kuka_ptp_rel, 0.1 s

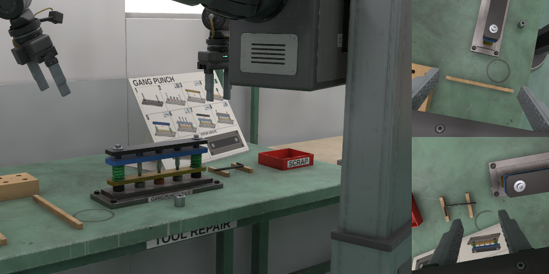R joints 118 26 -126 130 -57 6 22, 413 -206 1095, 0 0 -100, 25 97 0, 50. L joints 110 36 -117 88 -59 36 40, 560 233 1144, -12 -39 -91, -95 31 0, 110. Torso joints 871. Base. Camera -500 1135 1293, 57 -80 -19, -81 -58 1

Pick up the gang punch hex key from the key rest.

R: PTP_REL {A1 -0.64, A2 1.88, A3 -0.03, A4 0.60, A5 -0.81, A6 -0.81, A7 10.89}
L: PTP_REL {A1 0.09, A2 -0.03, A3 0.00, A4 -0.06, A5 -0.07, A6 0.10, A7 -0.02}
SET_torso({t1 -0.9})
